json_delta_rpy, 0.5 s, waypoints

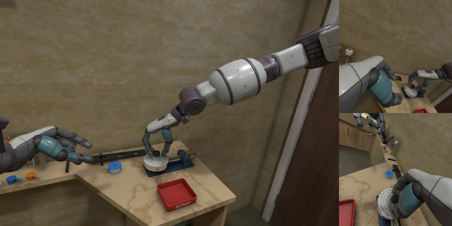R 618 -174 90, 0 0 -100, 76 65 -1, 32, tips 22 32 153, 33 85 155, 9 84 154. L 577 93 194, -14 -86 -49, -98 18 -4, 29, tips 21 -24 153, 22 -92 154, 8 -54 93. Base. Camera 98 157 476, 76 -56 -33, -57 -82 6

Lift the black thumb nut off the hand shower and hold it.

{"right": {"position": {"x": -0.1, "y": 1.2, "z": 0.3}, "rotation": {"roll": 0.2, "pitch": -0.5, "yaw": -38.3}, "grip": 0.28, "thumb": {"thumb_x": -0.1, "thumb_y": 0.1, "thumb_z": 0.0}, "index": {"index_x": 0.2, "index_y": 0.6, "index_z": 0.3}, "middle": {"middle_x": 0.0, "middle_y": -0.1, "middle_z": 0.0}}, "left": {"position": {"x": 0.1, "y": 0.2, "z": 0.2}, "rotation": {"roll": 0.1, "pitch": 0.2, "yaw": 0.4}, "thumb": {"thumb_x": -0.2, "thumb_y": 0.5, "thumb_z": -0.1}, "index": {"index_x": 0.1, "index_y": 0.7, "index_z": 0.4}, "middle": {"middle_x": -0.1, "middle_y": -0.5, "middle_z": 0.8}}, "base": {"forward": -0.9, "left": 0.5, "turn_left": 0.0}}
